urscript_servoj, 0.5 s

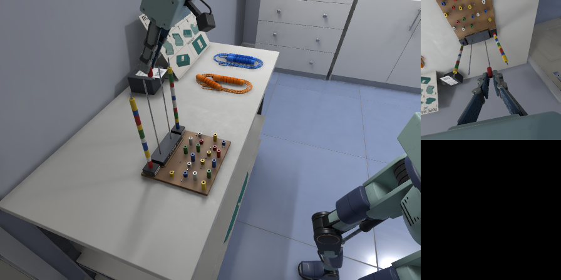R joints -9 31 -28 89 24 35 -14, 681 -133 1122, 48 -11 -87, 24 97 1, 12. Torso joints 420. Camera 482 362 1379, 9 -71 -70, -99 -11 -1
servoj([-0.1604, 0.5361, -0.4955, 1.5572, 0.4133, 0.6129, -0.2412])
rq_move(232)
set_torso([0.420])

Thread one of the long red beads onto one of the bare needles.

servoj([-0.1310, 0.5907, -0.4796, 1.4785, 0.4277, 0.6317, -0.2419])
rq_move(238)
